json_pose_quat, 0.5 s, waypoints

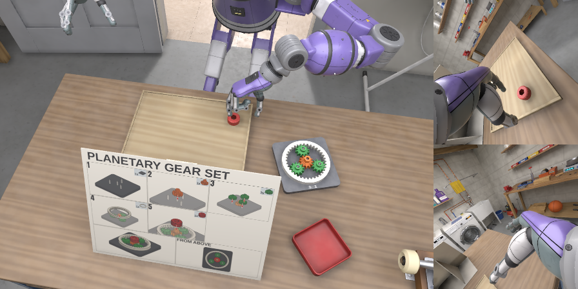R 464 -306 275, 74 40 -53, 48 -88 0, 96, tips 15 -12 123, 21 106 124, 4 106 125, -13 107 122. L 488 126 77, 32 6 -95, -26 97 -2, 41, tips 15 -8 124, 15 -85 126, 6 -44 75, -10 -40 66. Base. Camera 1100 215 905, -50 -14 -85, -27 96 0
{"right": {"position": [0.464, -0.306, 0.275], "rotation": [0.119, -0.848, -0.216, -0.469], "gripper": 0.096, "thumb": [0.015, -0.012, 0.123], "index": [0.021, 0.106, 0.124], "middle": [0.004, 0.106, 0.125], "ring": [-0.013, 0.107, 0.122]}, "left": {"position": [0.488, 0.126, 0.077], "rotation": [0.165, -0.130, 0.978, 0.010], "gripper": 0.041, "thumb": [0.015, -0.008, 0.124], "index": [0.015, -0.085, 0.126], "middle": [0.006, -0.044, 0.075], "ring": [-0.010, -0.040, 0.066]}, "base": [0.000, 0.000, 0.000]}

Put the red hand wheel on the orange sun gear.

{"left": {"position": [0.474, 0.092, 0.065], "rotation": [0.184, -0.064, 0.981, 0.010], "index": [0.015, -0.086, 0.126], "middle": [0.006, -0.044, 0.074], "ring": [-0.010, -0.040, 0.067]}}
